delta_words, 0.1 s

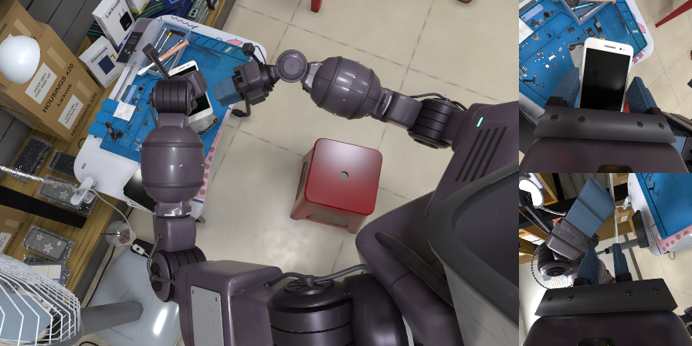R -91 793 421, -93 22 -30, 21 98 6, 24. L -181 813 458, -5 79 61, 92 -20 33, 76. Camera 1017, 0 96 28, 100 0 0

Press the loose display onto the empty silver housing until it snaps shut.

R right 44 up 10 away 14 tipaway 0 open 40 L left 3 down 39 away 1 tipnear 2 ccw 6 tipleft 3 close 10
